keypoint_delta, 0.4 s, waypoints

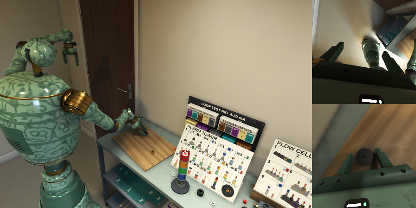R -51 910 1243, 66 75 -7, -10 -1 -99, 64. L -650 436 1467, 0 100 0, 92 0 -40, 110. Base. Camera 943, 2 46 89, 100 -4 0

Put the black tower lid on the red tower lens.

R499504500501499501501499501 L500500500500500499500500499 B500500500
